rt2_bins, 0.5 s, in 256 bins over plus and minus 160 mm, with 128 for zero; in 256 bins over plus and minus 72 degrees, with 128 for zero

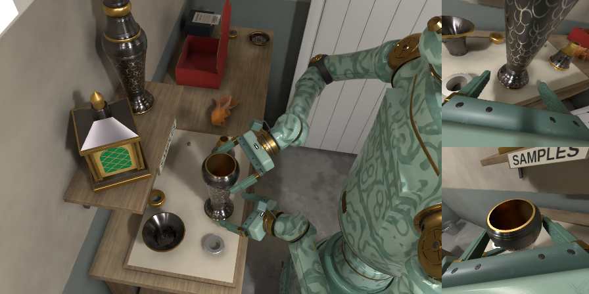R 467 -24 999, 76 54 -38, 58 -82 0, 110. L 426 4 860, 81 -39 -44, -44 -90 0, 102. Base. Camera 397 535 1816, 9 -61 -78, -98 -17 2

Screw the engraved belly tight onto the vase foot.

0 115 119 160 108 139 133 0 128 128 128 128 128 128 19 128 128 128
